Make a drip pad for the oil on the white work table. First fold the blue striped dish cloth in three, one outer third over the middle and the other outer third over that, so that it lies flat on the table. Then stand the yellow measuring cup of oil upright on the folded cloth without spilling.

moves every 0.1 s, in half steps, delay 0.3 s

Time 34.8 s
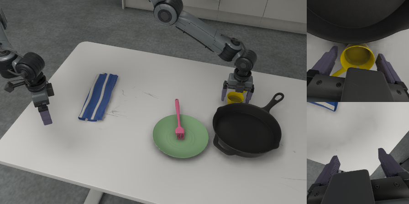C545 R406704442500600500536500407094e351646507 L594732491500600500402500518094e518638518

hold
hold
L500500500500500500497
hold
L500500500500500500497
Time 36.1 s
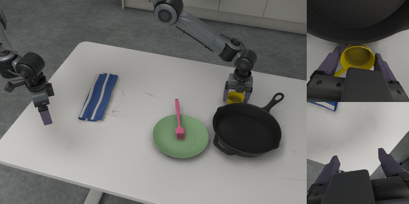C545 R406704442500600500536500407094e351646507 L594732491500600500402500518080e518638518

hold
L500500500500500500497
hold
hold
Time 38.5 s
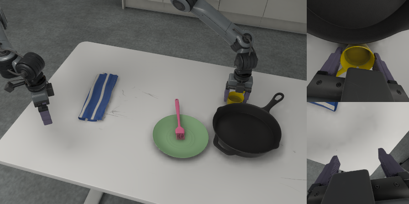C545 R406704442500600500536500407094e351646507 L594732491500600500402500518072e534627524

Le517480487
Le515482487
Le513484487
Le513484487
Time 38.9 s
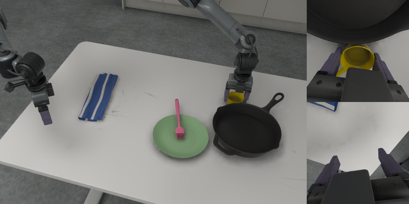C545 R406704442500600500536500407094e351646507 L594732491500600500402500518072e538622522

Le511486487
Le507488487
L500498500e507488490
L500490500e507490509
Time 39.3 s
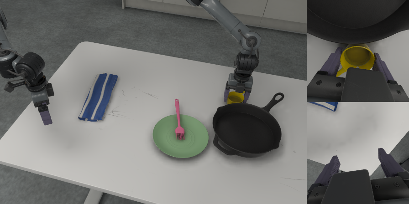C545 R406704442500600500536500407094e352646507 L594732491500600500402500518072e541619519

L502482500e508492527
L502468500e513488545
L500452500e516482557
L496434500
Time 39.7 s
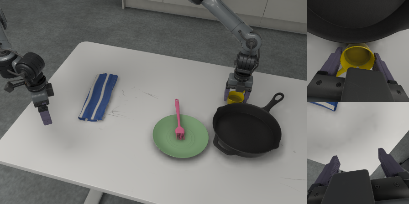C545 R406704442500600500536500407094e351646507 L594730491500600500402500518072e543617521

L488424501
L462432503
L429448505
L403472507
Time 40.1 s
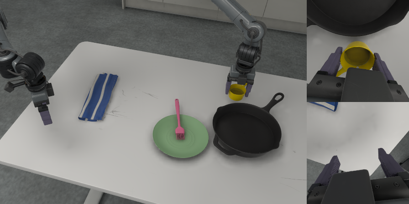C545 R406704442500600500536500407094e351646507 L593717491500600500402500518072e547611535

L395492508
L393500506
L393500506
L393500508
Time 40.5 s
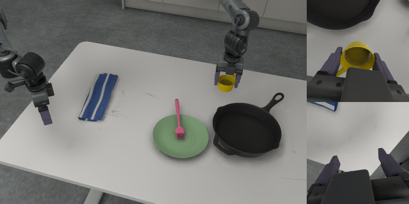C545 R406704442500600500536500407094e351646507 L572709492500600501402500518072e546606551

L393500508
L393500508
L393502506
L395502508
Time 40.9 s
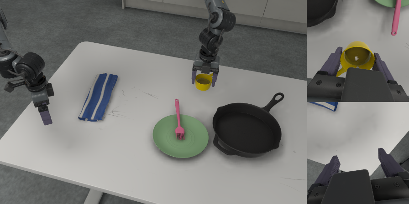C545 R406704442500600500536500407094e351646507 L548709494500600500402500518072e544605558

L395500508
L395500508
L393500508
L393500508
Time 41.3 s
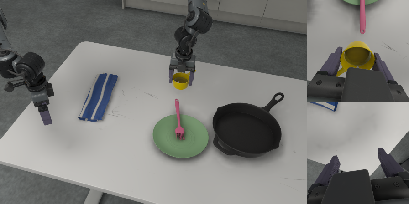C545 R406704442500600500536500407094e351646507 L527709495500600500402500518072e540609562

L395500508
L395500508
L395500508
L393500508
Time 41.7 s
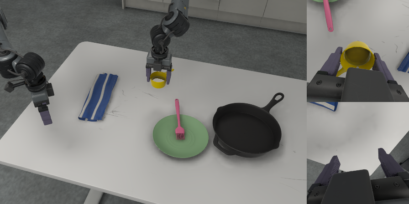C545 R406704442500600500536500407094e351646507 L504709496500600500402500518072e532617563

L395500508
L395502508
L395506508
L399520506
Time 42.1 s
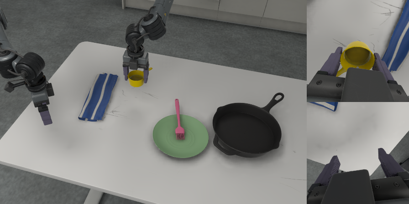C545 R406704442500600500536500407094e351646507 L480709498500600500402500518072e521627563

L407532507
L425540506
L441544506
L456540505
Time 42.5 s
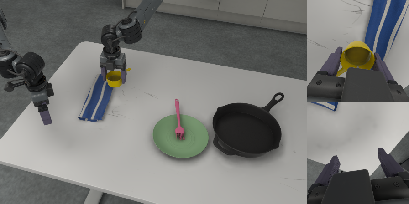C545 R406704442500600500536500407094e351646507 L458713499500600500402500518072e515634557

L464532503
L474522504
L484514503
L492506499
